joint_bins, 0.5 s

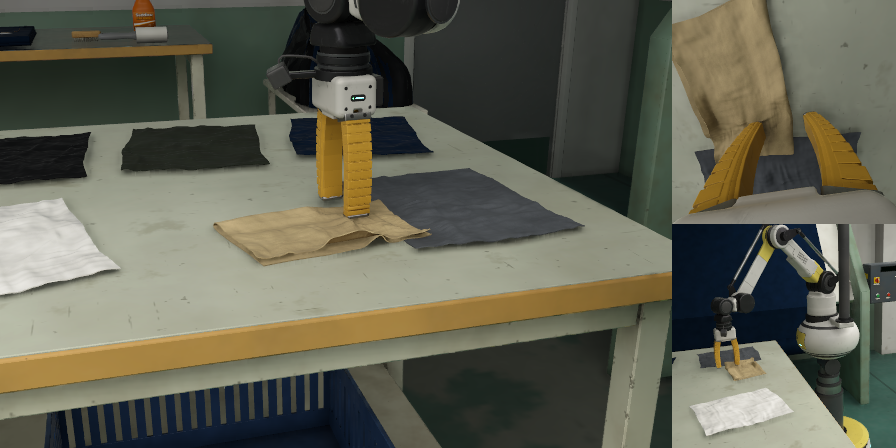R joints -29 50 140 0 90 113, 565 290 861, 0 0 -100, 99 10 0, 60. Torso joints 150. Camera -357 584 1179, 90 -28 -34, -29 -96 0

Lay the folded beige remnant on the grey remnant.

125 123 140 128 128 131 0 128
